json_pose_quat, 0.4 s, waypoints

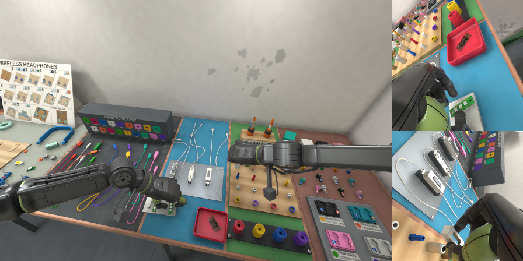R 497 -158 89, 47 -16 -87, 33 94 1, 6, tips 15 31 124, 16 60 125, 7 45 62, -10 43 56, -22 41 50. L 367 81 16, 2 -4 -100, -3 100 -4, 12, tips 17 -28 107, 17 -66 108, 6 -44 74, -10 -40 66, -21 -40 59. Base. Camera 119 -1 584, 74 -1 -67, -1 -100 0
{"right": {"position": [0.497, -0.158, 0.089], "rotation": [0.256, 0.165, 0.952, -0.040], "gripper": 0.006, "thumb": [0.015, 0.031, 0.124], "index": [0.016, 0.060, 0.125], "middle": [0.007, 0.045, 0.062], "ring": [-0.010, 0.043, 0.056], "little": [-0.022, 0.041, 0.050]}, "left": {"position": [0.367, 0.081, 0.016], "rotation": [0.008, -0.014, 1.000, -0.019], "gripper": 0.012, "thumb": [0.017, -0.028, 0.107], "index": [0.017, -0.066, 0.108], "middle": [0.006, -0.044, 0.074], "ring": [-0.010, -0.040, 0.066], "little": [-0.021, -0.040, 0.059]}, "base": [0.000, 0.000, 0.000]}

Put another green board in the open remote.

{"right": {"rotation": [0.256, 0.160, 0.952, -0.039], "gripper": 0.000, "thumb": [0.017, 0.038, 0.122], "index": [0.017, 0.051, 0.122], "ring": [-0.010, 0.041, 0.057], "little": [-0.021, 0.041, 0.051]}, "left": {"position": [0.365, 0.080, 0.012], "rotation": [0.007, -0.015, 1.000, -0.018], "gripper": 0.007, "thumb": [0.018, -0.032, 0.105], "index": [0.018, -0.062, 0.106], "middle": [0.006, -0.044, 0.072], "ring": [-0.010, -0.040, 0.064]}}
